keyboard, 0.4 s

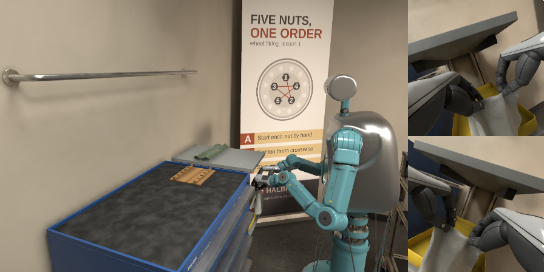R 320 642 1421, -47 85 -25, -85 -36 38, 0, tips 15 44 124, 21 54 125, 4 53 125. L 291 641 1355, -13 85 52, 85 36 -38, 0, tips 16 -41 124, 22 -55 126, 4 -54 126. Base. Camera 1439, 0 24 97, 100 1 0

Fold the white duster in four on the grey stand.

R> a34 f4 w17 i2 j4 thumb 1 10 -6 index -1 -7 -4 middle 1 -4 -2 L> a34 f5 w17 i2 j4 thumb 1 -10 -6 index -1 7 -4 middle 0 4 -3
